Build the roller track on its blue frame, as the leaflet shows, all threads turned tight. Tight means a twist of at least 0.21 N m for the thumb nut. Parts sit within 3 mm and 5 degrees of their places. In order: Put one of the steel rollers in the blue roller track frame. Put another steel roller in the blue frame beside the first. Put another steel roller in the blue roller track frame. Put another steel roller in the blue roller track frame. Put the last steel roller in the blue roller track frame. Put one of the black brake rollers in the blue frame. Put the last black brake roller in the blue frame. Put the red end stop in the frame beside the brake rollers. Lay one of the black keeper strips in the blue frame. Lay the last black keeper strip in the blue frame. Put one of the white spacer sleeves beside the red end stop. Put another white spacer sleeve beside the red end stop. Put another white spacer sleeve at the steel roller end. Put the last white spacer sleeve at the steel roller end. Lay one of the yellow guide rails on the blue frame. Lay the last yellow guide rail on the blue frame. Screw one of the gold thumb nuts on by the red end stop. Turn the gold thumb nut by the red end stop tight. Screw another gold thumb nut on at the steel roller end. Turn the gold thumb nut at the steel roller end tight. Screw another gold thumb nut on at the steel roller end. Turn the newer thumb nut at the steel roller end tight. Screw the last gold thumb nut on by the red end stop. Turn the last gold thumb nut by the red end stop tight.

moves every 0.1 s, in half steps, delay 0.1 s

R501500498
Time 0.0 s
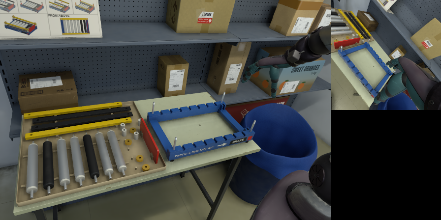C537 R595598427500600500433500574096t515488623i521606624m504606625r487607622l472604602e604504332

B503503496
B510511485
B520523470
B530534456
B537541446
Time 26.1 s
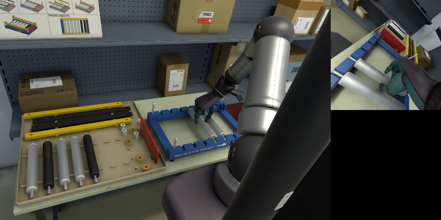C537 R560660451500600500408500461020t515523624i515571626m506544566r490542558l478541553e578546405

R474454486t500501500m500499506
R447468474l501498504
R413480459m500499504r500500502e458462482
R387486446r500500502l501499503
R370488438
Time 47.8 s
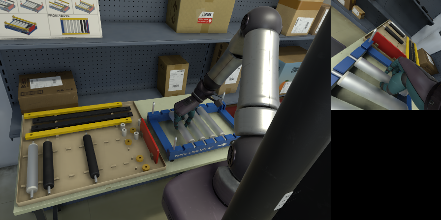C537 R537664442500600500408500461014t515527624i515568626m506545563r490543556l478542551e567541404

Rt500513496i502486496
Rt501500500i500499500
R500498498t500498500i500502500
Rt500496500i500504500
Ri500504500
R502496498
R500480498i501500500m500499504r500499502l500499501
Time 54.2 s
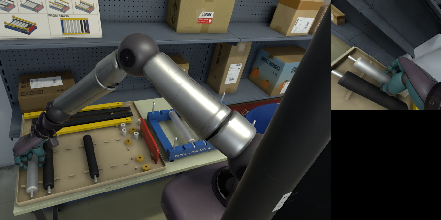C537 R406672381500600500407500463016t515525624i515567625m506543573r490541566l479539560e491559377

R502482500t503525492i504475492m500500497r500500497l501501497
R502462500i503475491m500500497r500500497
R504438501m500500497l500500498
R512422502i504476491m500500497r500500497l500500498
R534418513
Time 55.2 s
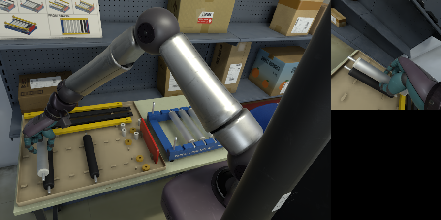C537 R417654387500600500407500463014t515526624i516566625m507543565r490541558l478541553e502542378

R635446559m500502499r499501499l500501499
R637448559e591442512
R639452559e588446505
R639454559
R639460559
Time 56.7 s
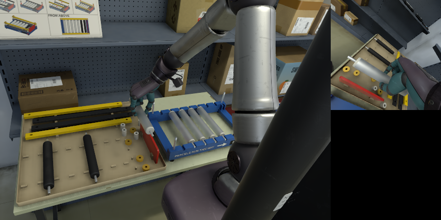C537 R495635423500600500407500462015t516526624i516566625m507545563r490543556l478542551e548520383

R635540559e545532547
R620564552e542546559
R601586544e536558568
R570596529500498500500e526562567
R544592517e517560559
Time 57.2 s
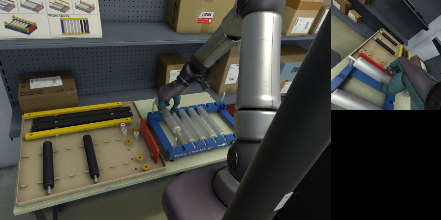C537 R520644434500600500407500462015t516526624i516566625m507545563r490543556l478542551e557526392

R521570507
R510546500
R504524499
hold
hold
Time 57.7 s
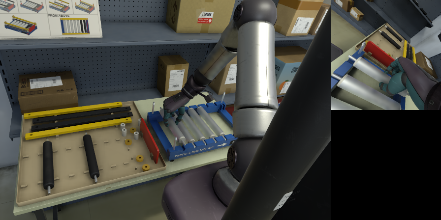C537 R525657437500600500408500461015t516526624i516566625m507545563r490543556l478542551e560535400

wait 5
R498498500
hold
hold
hold
hold
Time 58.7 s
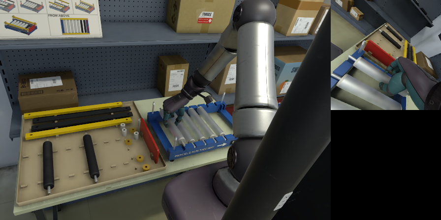C537 R525658437500600500408500461015t516526624i516566625m507545563r490543556l478542551e559535400

R502508498498500500500
R502518500
R502524500
R502524500
R502522498
R502520498
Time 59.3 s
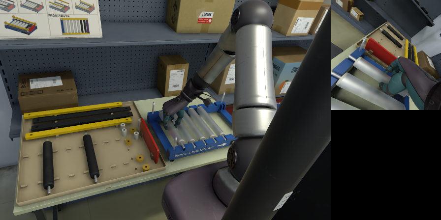C537 R525661437500600499408500461015t516526624i516566625m507545563r490543556l478542551e559538402

hold
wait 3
Rt501513497i501488497
Rt500499500i500499500
Rt500498500i500502500
Rt500497500i500503500
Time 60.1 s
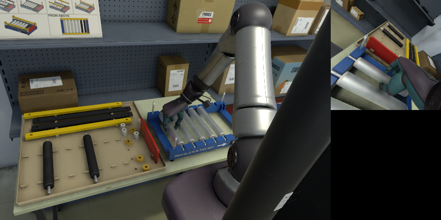C537 R525664437500600499408500461017t516524624i516567626m507545563r490543556l478542551e560539404

hold
R500496500
R500480500
R500462500
R498440498m500499503r500498502l500499502
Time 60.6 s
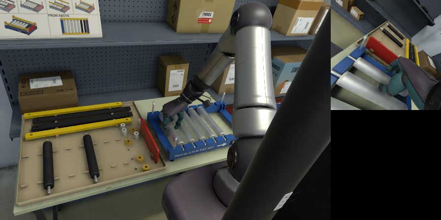C537 R525663437500600499408500461020t516522624i516570626m507545563r490543556l478542551e560539403

R491428493t500499500i500502500m500498507r500499504
R468432481t499499500i499502500m500498507r500497505l501498506
R440446467m500499507r500499506l501499503e468458461
R408466454500502500500m500500505
R385484442r500500504l501499503
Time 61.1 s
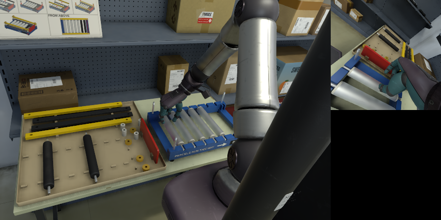C537 R522652435500600499408500461021t516521624i515572626m507543570r490540561l478540556e558531397

R372498434
R369506432m499500501r500500502
R369514432r500500501l500500502
R367518431r500500501e436508494
R367524431e432514498
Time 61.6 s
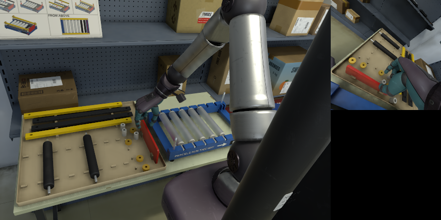C537 R496651423501600499407500462021t515521624i515572626m506543574r490540566l479539559e548529393

R367526431e430518497
R369528432e429524501
R369528432502502502500e427528499
R373532432
R376532435
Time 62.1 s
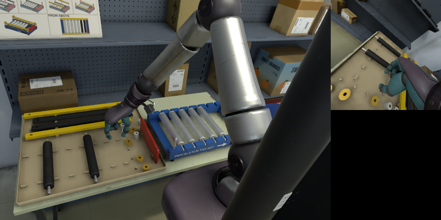C537 R470657410501600499407500462021t515521624i515572626m506543574r490540566l479539560e535532393

R391530443
R410528454
R440522469
R466520481
hold
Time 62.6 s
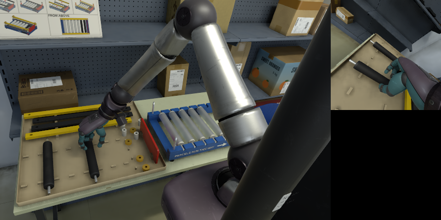C537 R452663400500600499407500463021t515521624i515572626m506543574r490540566l479539560e522539392

hold
hold
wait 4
R504498501
hold
hold
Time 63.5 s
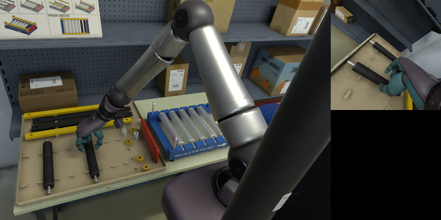C537 R450664400500600499407500463021t515521624i515572626m506543574r490540566l479539560e521540393

R504510499
R502520498
R502532498
R502536500
R502536500
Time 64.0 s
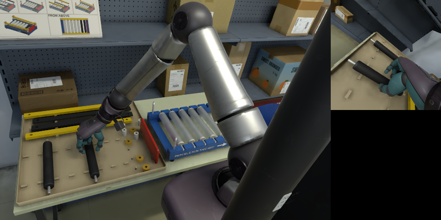C537 R451667400500600499407500463021t515521624i515572626m506543574r490540566l479539560e521542394

R502530500
R502520498
R502512498t500505500i500494500
hold
R502504498t500505500i500494500
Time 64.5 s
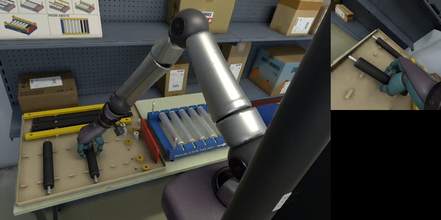C537 R451672400500600499407500463018t515523624i515570626m506543574r490540566l479539560e520547398

Rt499500500i500498499
Rt500506499i501492498r500500499l500500499
Rt501512497i502486496m500500497r500500497l501500497
R502496500t502517495i503481495
R502482500i502482495m501500497r500500497e494484485
R504460501m501500497r500500497l501500497
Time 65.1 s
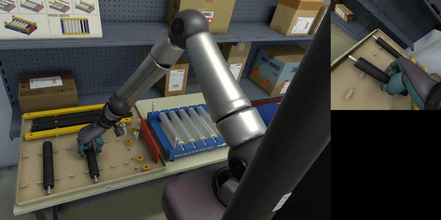C537 R451673400500600500407500463015t515526624i515568625m506543572r490540564l479539558e520547398

R506426501m500500497
R510396501m500500497r500500497
R529376510m500500497r500500497l500500498
R554372520
R584386535m500500497r500501497l500501498
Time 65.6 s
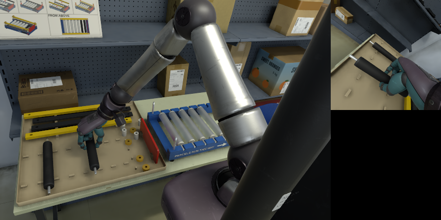C537 R452660400500600500407500463014t516526624i515567625m507543567r490540560l479539554e523537391

R604404546e569430458
R621428553e569446470
R631444558t501516496m500501498r500501499l500501499e566458478
R637460559
R640470562
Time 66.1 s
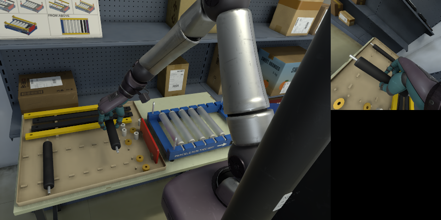C537 R468643408500600500407499463014t516526624i515567625m507543564r490541557l479540552e536523383

R642480562500498498500m500501499r499501499l500501499
R642486562
R642492562
R642496562
R642502562e547512523
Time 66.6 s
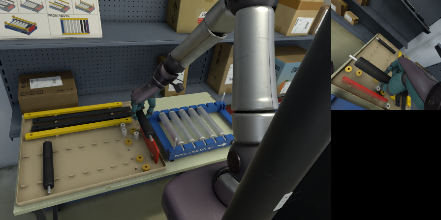C537 R494638420500600500407500462015t516526624i515567625m507545562r490542556l478542551e548521384

R642504562e544516527
R642508562e544522531
R640510562e547526535
R640514562e549532538
R641516560e551538540
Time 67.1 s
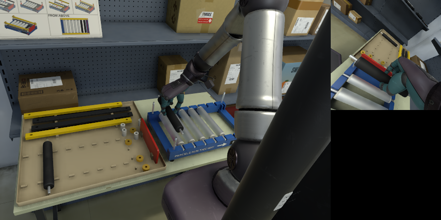C537 R521639432500600500407500462015t516526624i515567625m507545562r490542556l478542551e557524389

R641520560e552544542
R641520560e552548544
R641524560
R639526559t500517495r500501500
R639530559
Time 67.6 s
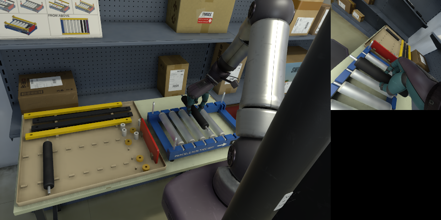C537 R550644446500600500407500462015t516526624i515567625m507545562r490542556l478542551e568532397

R637532559
R629534556
R618538550500498500500
R589540538
R561542525e526562528
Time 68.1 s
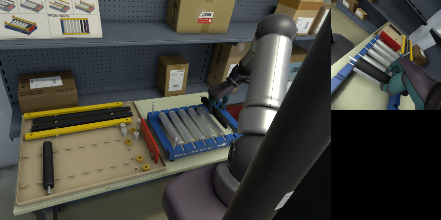C537 R576650457500600499407500462015t515526624i515567625m507545562r490543556l478542551e580545405

R532536513
R516528504
R506516501
hold
hold
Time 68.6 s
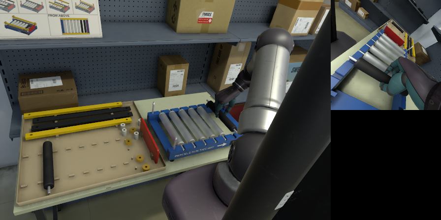C537 R583657461500600499408499461015t514526624i515567625m507545562r490543556l478542551e583554409

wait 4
R496496497
hold
hold
R497496495
hold
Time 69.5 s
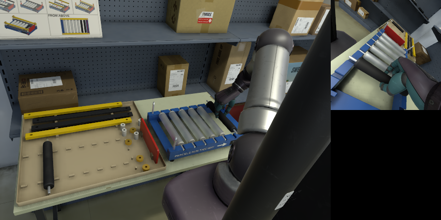C537 R583658461500600499408500461015t514526624i515567625m507545562r490543556l478542551e583554409

hold
hold
R498508500
R498518500
R498524500498502500500
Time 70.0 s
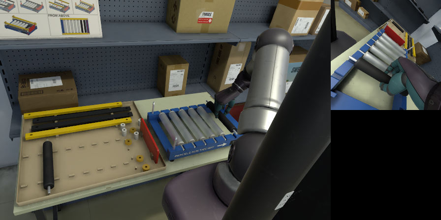C537 R583658461500600499408500461015t514526624i515567625m507545562r490543556l478542551e583554409

R500524498
R500522498
R500518498
R498512498
R498506498
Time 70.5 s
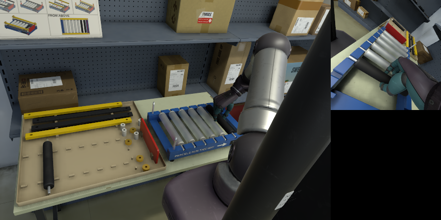C537 R583663461500600498407499462015t514526624i515567625m507545562r490543556l478542551e584558410

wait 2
Rt501513497i502487497
Rt501504499i501496499
Rt500499500i500501500
R500494498t500497500i500503500
R500480498i500502500
R500462498
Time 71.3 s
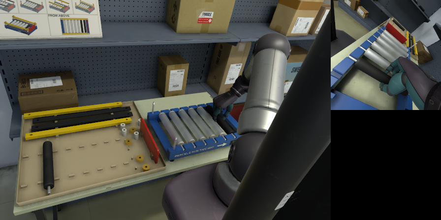C537 R583664461500600498407499462018t514524624i515569625m507545562r490543556l478542551e584558411

R498446498i500501500m500500501
R495440495t500499500i500502500m500499505r500499504l500499501
R476450486m500499506l501498505
R451466476m500500506r500498507l500498504
R417480461m500500506l501498504e454446481
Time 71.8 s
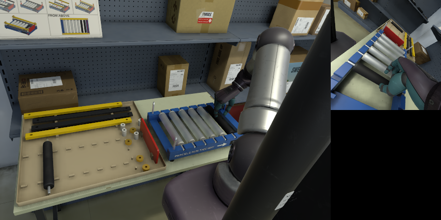C537 R583656461500600499407500462020t514523624i515571625m507544565r490542558l478541551e583552408

R390486451m500500505r500499505l500499505
R370488440m500500502r500500502
R360490434t501499500m499500502r500500502
R356492434
R356492434502500500500m500500502
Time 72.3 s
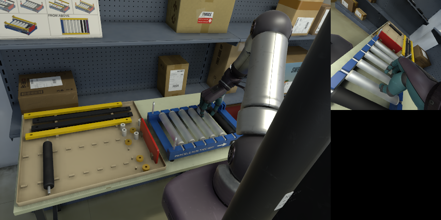C537 R563652452500600499407500462021t514522624i515572626m507544572r490540565l478539559e573541404

R354494433m500500501e438454470
R355494431e436460470
R355496432
R357496432
R357496432
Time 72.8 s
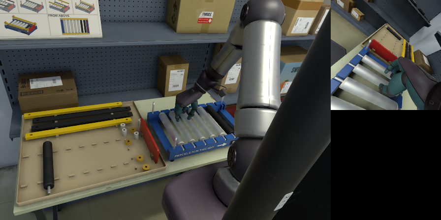C537 R535652439500600499407500462022t515521624i515572626m506544574r490540566l478539559e562532398

R357496432
R355498431
R354498433e436488482
R356500434e434494484
R356500434e432498484
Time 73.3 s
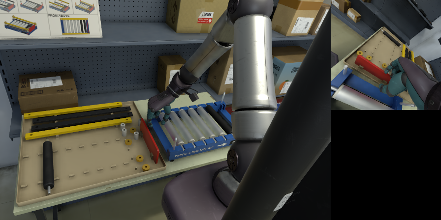C537 R510651428500600499407500462022t515521624i515572626m506544574r490540566l478539559e551529393

R357500432e433502486
R357500432e431506486
R356502434e429510487
R356504434e425514487
R356506434e423518484
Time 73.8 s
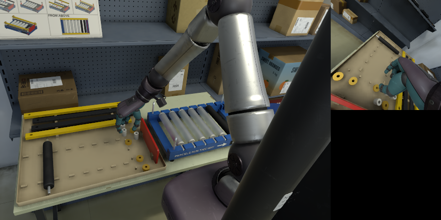C537 R482652416501600499407500462022t515521624i515572626m506544574r490540566l478539559e538529390

R357506432e420522482
R357508432e416526479
R359510432e413530475
R358512434502502502500
R358516434
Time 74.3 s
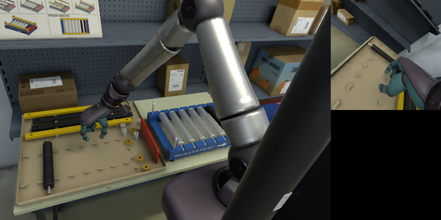C537 R451654402501600499407500462022t515521624i515572626m506544574r490540566l478539559e522533387

R358522434
R364528437
R383536444
R408540456
R442538471
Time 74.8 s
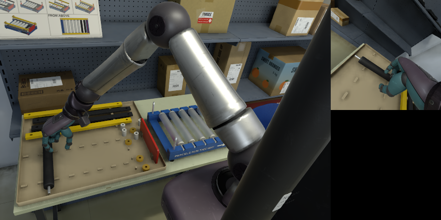C537 R427658391501600500407500463022t515521624i515572626m506544574r490540566l478539559e505542381

R470532483e467534491
R489520492e481520495
Re490510497
hold
hold
